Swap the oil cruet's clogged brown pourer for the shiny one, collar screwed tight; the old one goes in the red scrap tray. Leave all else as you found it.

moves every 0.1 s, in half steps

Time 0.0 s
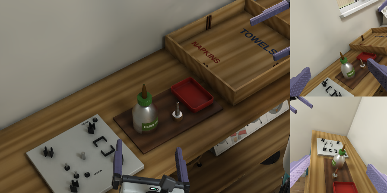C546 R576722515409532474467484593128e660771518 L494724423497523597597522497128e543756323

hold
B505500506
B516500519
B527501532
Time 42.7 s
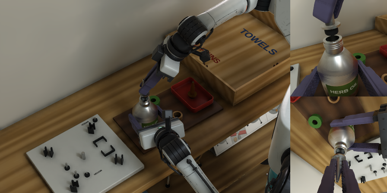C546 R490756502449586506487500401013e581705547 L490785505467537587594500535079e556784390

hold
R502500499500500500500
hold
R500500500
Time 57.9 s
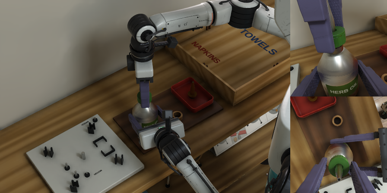C546 R491766502500600500510500400053e562705527 L490785505467537587594500535079e556784390

R500500500500490500500
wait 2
R500500500500500500460
R500500500500500500460
R500500500500500500460
hold
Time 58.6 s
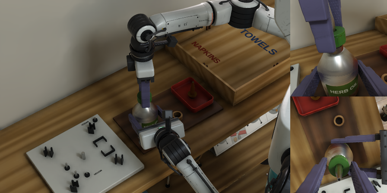C546 R491766502500600500511500401043e562705527 L490785505467537587594500535079e556784390

hold
R500500500502500499490
R500500500502526499490
R500500500500574500490
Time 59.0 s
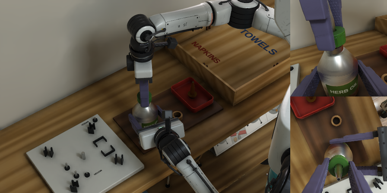C546 R491766502500600500496500400042e562705527 L490785505467537587594500535079e556784390

R500500500500606500500
R500500500500614500500
R500500500500616500500
R500500500500616500500
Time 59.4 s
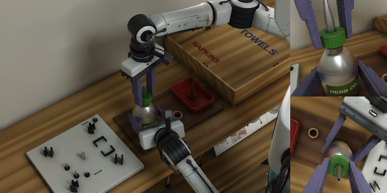C546 R491766502500600500421500438042e562705527 L490785505467537587594500535079e556784390

R500500500500616500500
R500500500500616500500
R500500500500616500500
R500500500500616500500
